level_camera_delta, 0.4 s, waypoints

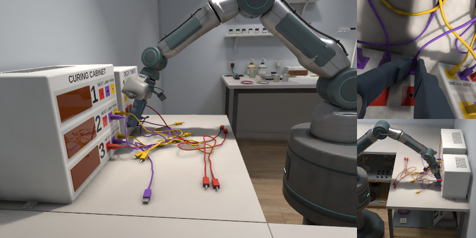R -178 259 799, -37 92 -15, -6 -18 -98, 12. Base. Camera 314, -1 30 96, 100 3 0

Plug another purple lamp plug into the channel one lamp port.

R499500500500500503515 B500500500
